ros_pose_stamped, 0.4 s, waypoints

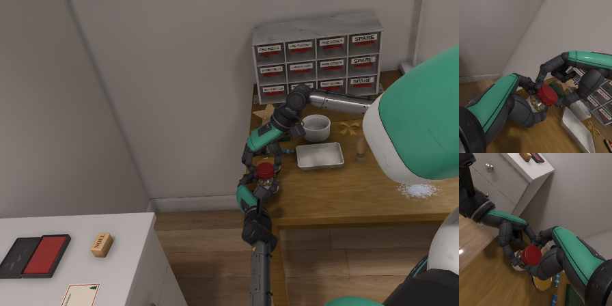R 626 -157 85, 0 0 -100, 63 78 0, 38, tips 14 19 124, 25 72 125, 6 71 125, -10 41 64, -21 39 57. L 620 -148 48, 26 -93 -26, -96 -27 -1, 46, tips 16 -17 124, 24 -78 126, 6 -78 125, -10 -43 56, -22 -42 51. Camera 16 324 771, 66 -42 -62, -63 -76 -16
right_pose: {position: {x: 0.6255, y: -0.1565, z: 0.0852}, orientation: {x: -0.334, y: -0.942, z: -0.001, w: 0.000}}
right_gripper: {position: 0.0383}
right_thumb: {thumb_x: 0.0136, thumb_y: 0.0185, thumb_z: 0.1240}
right_index: {index_x: 0.0247, index_y: 0.0724, index_z: 0.1252}
right_middle: {middle_x: 0.0059, middle_y: 0.0712, middle_z: 0.1250}
right_ring: {ring_x: -0.0102, ring_y: 0.0407, ring_z: 0.0636}
right_little: {little_x: -0.0212, little_y: 0.0390, little_z: 0.0572}
left_pose: {position: {x: 0.6198, y: -0.1476, z: 0.0475}, orientation: {x: 0.630, y: -0.485, z: 0.486, w: 0.363}}
left_gripper: {position: 0.0463}
left_thumb: {thumb_x: 0.0162, thumb_y: -0.0167, thumb_z: 0.1243}
left_index: {index_x: 0.0243, index_y: -0.0780, index_z: 0.1258}
left_middle: {middle_x: 0.0056, middle_y: -0.0780, middle_z: 0.1253}
left_ring: {ring_x: -0.0100, ring_y: -0.0429, ring_z: 0.0557}
left_little: {little_x: -0.0219, little_y: -0.0416, little_z: 0.0512}

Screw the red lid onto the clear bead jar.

right_pose: {position: {x: 0.6262, y: -0.1554, z: 0.0848}, orientation: {x: -0.580, y: -0.815, z: -0.004, w: 0.002}}
right_gripper: {position: 0.0226}
right_thumb: {thumb_x: 0.0203, thumb_y: 0.0631, thumb_z: 0.1067}
right_index: {index_x: 0.0215, index_y: 0.0473, index_z: 0.1172}
right_middle: {middle_x: 0.0049, middle_y: 0.0481, middle_z: 0.1150}
right_ring: {ring_x: -0.0101, ring_y: 0.0407, ring_z: 0.0589}
right_little: {little_x: -0.0205, little_y: 0.0401, little_z: 0.0536}
left_pose: {position: {x: 0.6197, y: -0.1482, z: 0.0470}, orientation: {x: 0.631, y: -0.484, z: 0.486, w: 0.364}}
left_gripper: {position: 0.0315}
left_thumb: {thumb_x: 0.0219, thumb_y: -0.0658, thumb_z: 0.1042}
left_index: {index_x: 0.0208, index_y: -0.0508, index_z: 0.1187}
left_middle: {middle_x: 0.0052, middle_y: -0.0518, middle_z: 0.1163}
left_ring: {ring_x: -0.0102, ring_y: -0.0428, ring_z: 0.0557}
left_little: {little_x: -0.0214, little_y: -0.0411, little_z: 0.0517}
